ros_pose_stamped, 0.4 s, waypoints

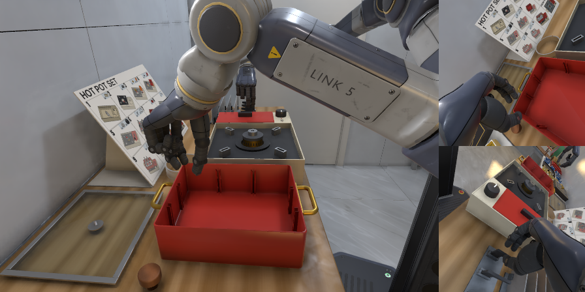R 518 -221 94, 0 1 -100, -34 94 1, 13, tips 15 33 124, 24 61 126, 6 61 125, -10 40 66, -21 39 59. L 383 431 192, 0 0 -100, -97 26 0, 24, tips 15 -27 124, 24 -66 125, 7 -66 125, -10 -40 66, -21 -39 60. Base. Camera 161 735 399, 42 -80 -43, -89 -45 -5
right_pose: {position: {x: 0.5178, y: -0.2211, z: 0.0941}, orientation: {x: 0.173, y: -0.985, z: -0.003, w: 0.001}}
right_gripper: {position: 0.0134}
right_thumb: {thumb_x: 0.0154, thumb_y: 0.0328, thumb_z: 0.1243}
right_index: {index_x: 0.0236, index_y: 0.0611, index_z: 0.1256}
right_middle: {middle_x: 0.0060, middle_y: 0.0613, middle_z: 0.1254}
right_ring: {ring_x: -0.0097, ring_y: 0.0401, ring_z: 0.0658}
right_little: {little_x: -0.0214, little_y: 0.0390, little_z: 0.0592}
left_pose: {position: {x: 0.3827, y: 0.4307, z: 0.1923}, orientation: {x: -0.609, y: 0.794, z: 0.000, w: 0.000}}
left_gripper: {position: 0.0239}
left_thumb: {thumb_x: 0.0153, thumb_y: -0.0273, thumb_z: 0.1240}
left_index: {index_x: 0.0238, index_y: -0.0664, index_z: 0.1251}
left_middle: {middle_x: 0.0066, middle_y: -0.0661, middle_z: 0.1251}
left_ring: {ring_x: -0.0098, ring_y: -0.0404, ring_z: 0.0658}
left_little: {little_x: -0.0209, little_y: -0.0392, little_z: 0.0596}
base: {forward: 0.0000, left: 0.0000, turn_left: 0.000}

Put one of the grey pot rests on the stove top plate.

right_pose: {position: {x: 0.5169, y: -0.2181, z: 0.0596}, orientation: {x: 0.177, y: -0.984, z: 0.000, w: -0.002}}
right_gripper: {position: 0.0137}
right_thumb: {thumb_x: 0.0154, thumb_y: 0.0326, thumb_z: 0.1243}
right_index: {index_x: 0.0233, index_y: 0.0616, index_z: 0.1250}
right_middle: {middle_x: 0.0060, middle_y: 0.0614, middle_z: 0.1255}
right_ring: {ring_x: -0.0097, ring_y: 0.0401, ring_z: 0.0657}
right_little: {little_x: -0.0211, little_y: 0.0390, little_z: 0.0593}
left_pose: {position: {x: 0.3830, y: 0.4308, z: 0.1922}, orientation: {x: -0.609, y: 0.794, z: 0.000, w: 0.000}}
left_gripper: {position: 0.0243}
left_thumb: {thumb_x: 0.0152, thumb_y: -0.0274, thumb_z: 0.1240}
left_index: {index_x: 0.0237, index_y: -0.0657, index_z: 0.1251}
left_ring: {ring_x: -0.0099, ring_y: -0.0403, ring_z: 0.0657}
left_little: {little_x: -0.0207, little_y: -0.0392, little_z: 0.0597}
base: {forward: 0.0000, left: -0.0001, turn_left: 0.000}
